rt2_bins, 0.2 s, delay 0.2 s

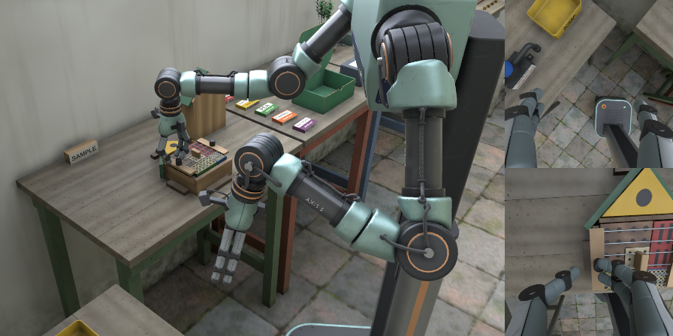R 589 -191 965, 0 -1 -100, -59 -81 1, 25, tips 0 -22 145, 12 20 146, -12 21 146. L 386 313 1079, 25 0 -97, 0 -100 0, 126, tips 0 75 145, 12 -74 147, -12 -74 147. Base. Camera 309 1081 1801, 3 -83 -56, -100 -6 3

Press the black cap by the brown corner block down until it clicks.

0 127 128 121 128 128 128 205 128 128 128 128 128 128 128 127 128 127 128 128 128 128 128 0 128 128 128 128 128 128 128 128 128 128 128 128
